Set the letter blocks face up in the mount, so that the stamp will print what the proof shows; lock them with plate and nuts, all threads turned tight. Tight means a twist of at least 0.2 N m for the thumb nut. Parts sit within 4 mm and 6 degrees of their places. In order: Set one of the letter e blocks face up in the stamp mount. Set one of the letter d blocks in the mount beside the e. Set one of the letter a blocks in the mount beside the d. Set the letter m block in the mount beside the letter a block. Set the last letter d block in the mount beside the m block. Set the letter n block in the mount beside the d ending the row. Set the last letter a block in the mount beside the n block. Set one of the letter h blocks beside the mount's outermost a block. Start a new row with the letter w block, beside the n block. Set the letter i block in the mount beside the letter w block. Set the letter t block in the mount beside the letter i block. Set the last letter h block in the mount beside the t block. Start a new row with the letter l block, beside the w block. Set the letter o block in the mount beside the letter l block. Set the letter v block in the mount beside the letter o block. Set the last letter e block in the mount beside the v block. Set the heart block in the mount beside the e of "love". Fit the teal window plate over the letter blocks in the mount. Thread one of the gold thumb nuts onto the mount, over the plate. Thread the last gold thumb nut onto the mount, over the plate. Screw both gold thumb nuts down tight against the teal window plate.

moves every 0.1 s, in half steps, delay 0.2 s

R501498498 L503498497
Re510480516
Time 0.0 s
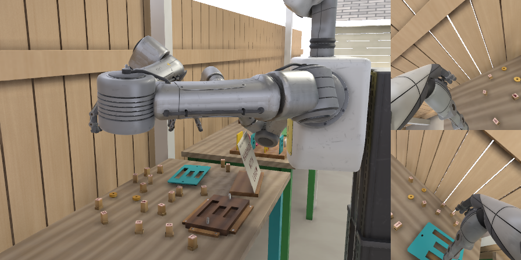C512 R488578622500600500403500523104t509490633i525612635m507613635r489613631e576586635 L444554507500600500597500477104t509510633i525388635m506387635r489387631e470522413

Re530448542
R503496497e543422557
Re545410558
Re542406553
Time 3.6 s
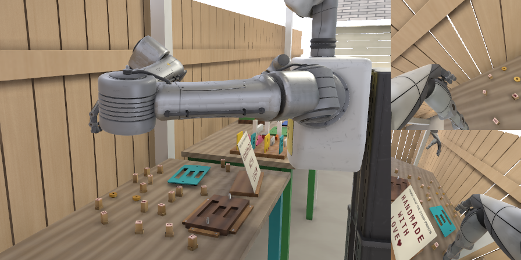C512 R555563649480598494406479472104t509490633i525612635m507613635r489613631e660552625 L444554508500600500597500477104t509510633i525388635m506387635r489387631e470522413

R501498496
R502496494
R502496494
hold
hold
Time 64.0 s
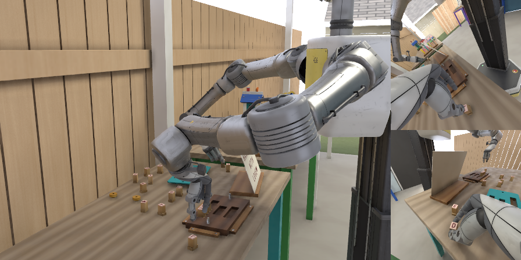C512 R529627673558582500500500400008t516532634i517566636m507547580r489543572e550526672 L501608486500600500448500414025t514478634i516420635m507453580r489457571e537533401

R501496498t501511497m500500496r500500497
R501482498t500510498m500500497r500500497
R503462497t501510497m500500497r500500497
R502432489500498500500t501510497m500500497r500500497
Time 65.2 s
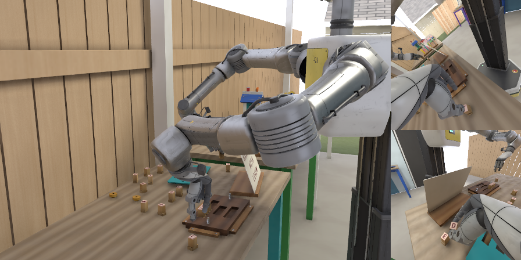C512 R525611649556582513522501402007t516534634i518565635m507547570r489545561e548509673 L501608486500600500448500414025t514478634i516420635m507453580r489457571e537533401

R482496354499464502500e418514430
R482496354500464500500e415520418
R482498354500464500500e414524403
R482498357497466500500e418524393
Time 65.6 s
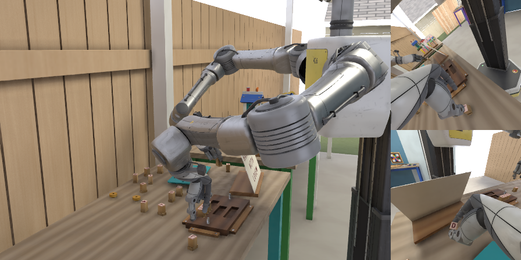C512 R521611616550582529550501413007t516534634i518565635m507548568r488547560e529512656 L501608486500600500448500414025t514478634i516420635m507453580r489457571e537534401

R484498358497466500500e423526382
R484500358500464500500e431528373
R484498355499464502500e439532361
R485498356499464502500e450528354
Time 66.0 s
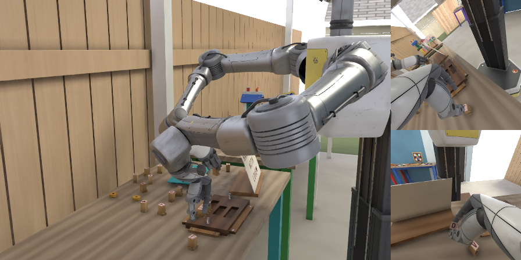C512 R517611591542582539568500427007t516534634i518565635m507548568r488547560e516515639 L501608486500600500448500414025t514478634i516420635m507453580r489457571e537533401

R486498362499464502500e462530349
R485506375499468502500e477534357
R489514394499474502500e491536374
R494518434499482502500e499530414
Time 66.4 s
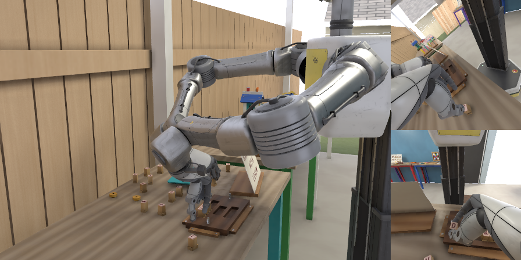C512 R512610561530582549585500447007t516534634i518565635m507548568r488547560e505521610 L501609486500600500448500414025t514478634i516420635m507453580r489457571e537533401

R499516467499490502500
R499508492
hold
hold
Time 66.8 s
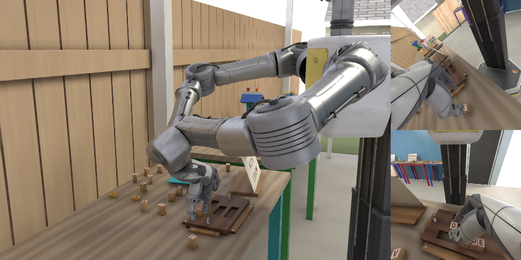C512 R510614545523582553592500460007t516534634i518565635m507548568r488547560e504527590 L501608486500600500448500414025t514478634i516420635m507453580r489457571e537533401

R503500503500500500500
hold
hold
R502506504500506503500
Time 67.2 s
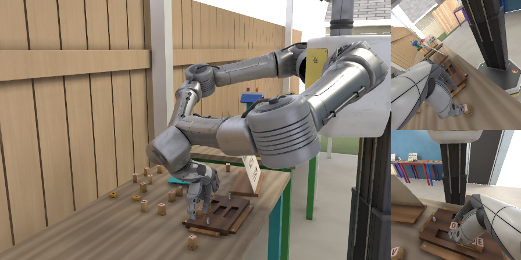C512 R510614545523582553592500460007t516534634i518565635m507548568r488547560e504527590 L501608486500600500448500414025t514478634i516420635m507453580r489457571e537533401

R500514506502510507500t503510497
R502522504503508508500
R504524501505504510500
R505524497503502508500
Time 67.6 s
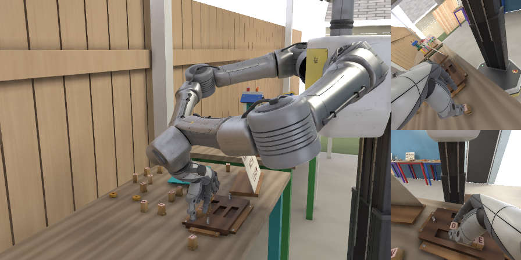C512 R510616545523582553590502457007t516534634i518565635m507548568r488547560e505527591 L501608486500600500448500414025t514478634i516420635m507453580r489457571e537533401

R504520498502500507500
R503518500500500506500
R503514503
R506506502
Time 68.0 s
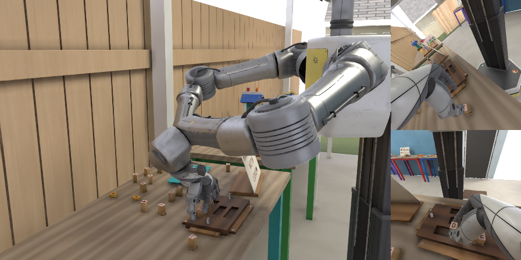C512 R510621544520581554589508455007t516534633i518565635m507548568r488547560e505529590 L501608486500600500448500414025t514478634i516420635m507453580r489457571e537533401

R507502501
R507500498t503509498i500491497
Rt503509498
R502500501497500495500t503509497e502508494
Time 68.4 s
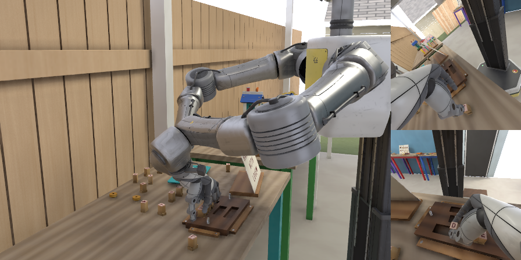C512 R510623545519582555589510455007t516534633i518565635m507548568r488547560e505531590 L501608486500600500448500414025t514478634i516420635m507453580r489457571e537533401

R499502504494500489500t503510497e502516489
R496504505493500486500t503510497
R495504503496500489500t503510498
R497504500t503509498
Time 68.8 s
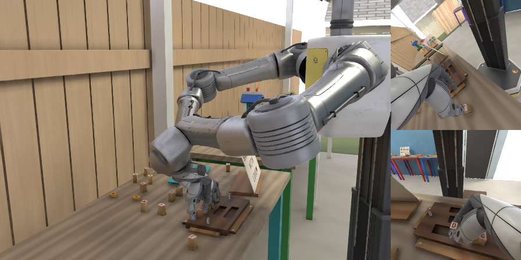C512 R510623544522582553589506455007t516534633i517565635m507548568r488547560e505532589 L501608486500600500448500414025t514478634i516420635m507453580r489457571e537533401

Rt503509498
R502502501t503509497
R502504501t503509497
Rt503509498
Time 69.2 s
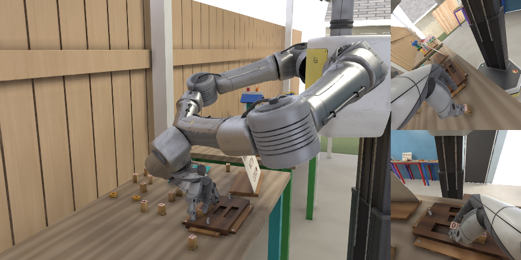C512 R510625544526582552589500455007t516534633i517565635m507548568r488547560e506534588 L501608486500600500448500414025t514478634i516420635m507453580r489457571e537533401

Rt503509498
Rt503509498
Rt503510498
Rt502507498i501493498
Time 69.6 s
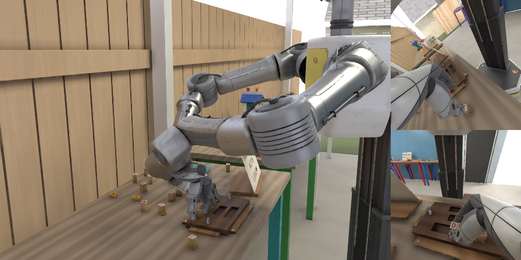C512 R510625544526582552589500455007t516534633i517565635m507548568r488547560e506535588 L501608486500600500448500414025t514478634i516420635m507453580r489457571e537533401

R502498501t501502499i500498499
R502496501t500499500i500501500
hold
Rt500499500i500501500
hold
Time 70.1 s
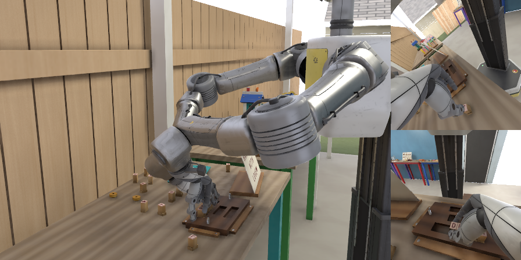C512 R509625544526582552589500455009t516532633i517567635m507548568r488547560e506535588 L501608486500600500448500414025t514478634i516420635m507453580r489457571e537533401

R503496503t500497500i500503500
R503484503t499494500i500508500m500499503r500499503
R503464503t499491500i500511500m500500505r501497507 L502498504
R503434503m500500506r501497507 L501498511
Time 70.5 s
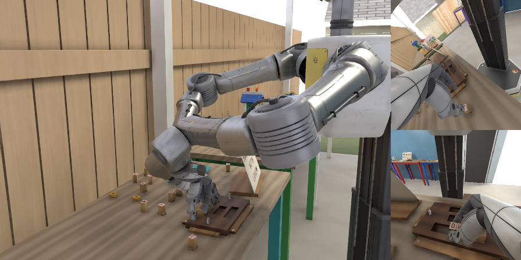C512 R510624544526582552589500455012t515530634i517569635m507548568r488547560e506535588 L501608486500600500448500414025t514478634i516420635m507453580r489457571e537533401

R503416508497502500500m499500507r500498506e488440526 L497498524
R507430525490508505500m499500506r500499504 L485496556500498500500
R512460550484518510500m500499505r500500503 L473496591500496500500
R520482584473532516500m500500502 L464500623500496500500
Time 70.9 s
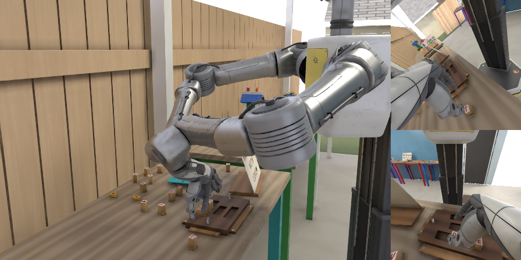C512 R510611545525583550589501454024t514523633i517579635m507548576r489543569e504526592 L500608489500600500448500414025t514478634i516420635m507453580r489457571e536534402

R528492610463544524500m500500502e550458704 L459504643500494500500
R535496627459550531500m500500501e585456724 L459510650500494500500
R541496626462550534500e614460715 L460514649500494503500
R540496612470546535500e626468680 L459518643500494503500
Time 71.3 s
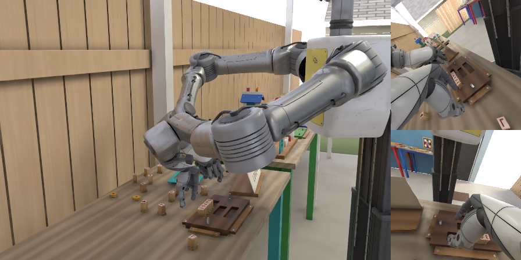C512 R514608561522594527575501434025t514522633i517579635m507547580r489544571e509516623 L492609514501600500452500413025t514478634i516420635m507453580r489457571e523541418

R534498591476540530500e621474635 L459522643502494501500
R521498558484526521500 L457522643502494501500e461520647
R510500531492514512500 L456526640503494503500e473516649
R503496508 L458522626502494504500
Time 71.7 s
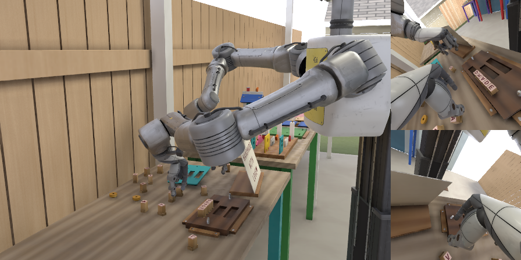C512 R520608583502600501550500414025t514522633i517579635m507547580r489544571e537507664 L482614548502600499455500411025t514478634i516420635m507453580r489457571e510548453

R504500501 L468522605500494503500
L480512571
L490506536
L496502510
